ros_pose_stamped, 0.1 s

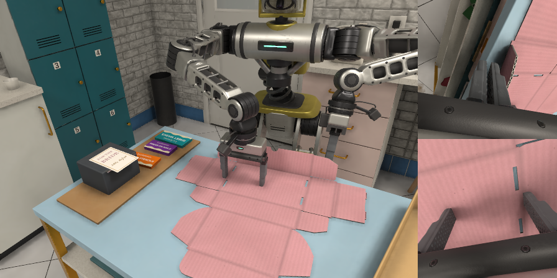R 492 22 15, 1 0 -100, 1 -100 0, 95. L 362 225 46, 35 -6 -94, 94 3 34, 5. Base. Camera 1130 250 534, -77 -39 -50, -42 91 -6
right_pose: {position: {x: 0.4920, y: 0.0219, z: 0.0148}, orientation: {x: 1.000, y: 0.005, z: 0.003, w: 0.000}}
right_gripper: {position: 0.0951}
left_pose: {position: {x: 0.3622, y: 0.2251, z: 0.0463}, orientation: {x: 0.688, y: 0.703, z: 0.100, w: 0.148}}
left_gripper: {position: 0.0045}
base: {forward: 0.0000, left: 0.0000, turn_left: 0.000}

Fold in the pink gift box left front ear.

right_pose: {position: {x: 0.4920, y: 0.0220, z: -0.0001}, orientation: {x: 1.000, y: 0.005, z: 0.001, w: 0.000}}
right_gripper: {position: 0.0950}
left_pose: {position: {x: 0.3699, y: 0.2276, z: 0.0393}, orientation: {x: 0.688, y: 0.703, z: 0.099, w: 0.147}}
left_gripper: {position: 0.0073}
